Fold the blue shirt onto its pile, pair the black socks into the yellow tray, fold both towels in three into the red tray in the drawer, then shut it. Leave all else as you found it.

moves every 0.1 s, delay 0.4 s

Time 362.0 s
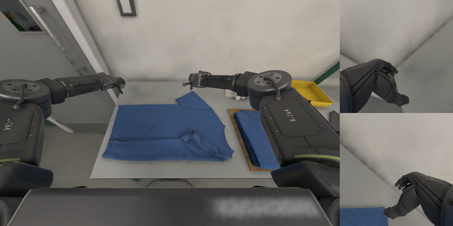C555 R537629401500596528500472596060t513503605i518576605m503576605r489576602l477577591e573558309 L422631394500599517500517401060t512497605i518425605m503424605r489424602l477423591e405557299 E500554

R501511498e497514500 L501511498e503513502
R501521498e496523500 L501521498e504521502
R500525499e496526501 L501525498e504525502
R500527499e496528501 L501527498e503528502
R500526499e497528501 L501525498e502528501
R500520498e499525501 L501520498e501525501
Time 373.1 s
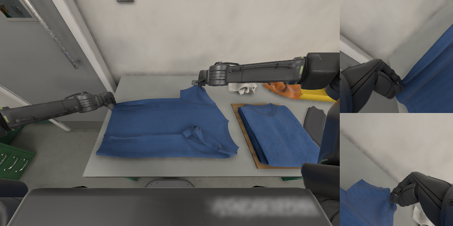C555 R541600367500598521500479598000t512532605i518541605m503538605r489538603l477540592e600534295 L420625357500598520500520402000t513474604i518461604m503461605r489461603l476460592e379554270 E500554

hold
L501499500
L500499501 B498500500
L500499503 B496500500
R501499498 L500499505 B494500500
L501498506 B493500500
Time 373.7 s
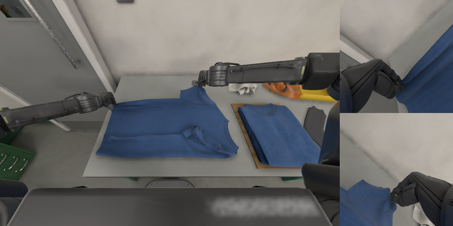C555 R541600366500598521500479598000t512532605i518541605m503538605r489538603l477540592e601534294 L420625356500598521500521402000t513474604i518461604m503461605r489461603l476460592e379554269 E500554

L501499509 B492500500
L501499511 B490500500
L500500513 B489500500
L500499513e508498514 B488500500
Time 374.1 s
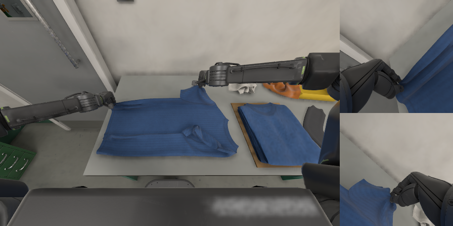C555 R541600365500598521500479598000t512532605i518541605m503538605r489538603l477540592e601534294 L420625358500598521500521402000t513474604i518461604m503461605r489461603l476460592e380554270 E500554

L500499515e508496514 B487500500
L500499516 B485500500
L501499517 B485500500
L501498518 B484500500
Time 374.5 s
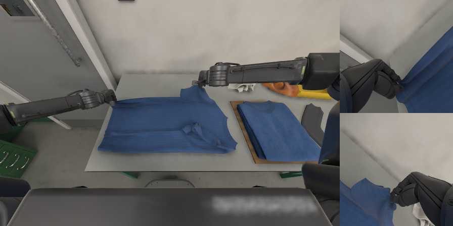C555 R541600365500598521500479598000t512532605i518541605m503538605r489538603l477540592e601534295 L420625362500598521500521402000t513474604i518461604m503461605r489461603l476460592e381554273 E500554

L500498520 B484500500
L500499520 B484500500
L500499520 B484500500
L500499520 B483500500
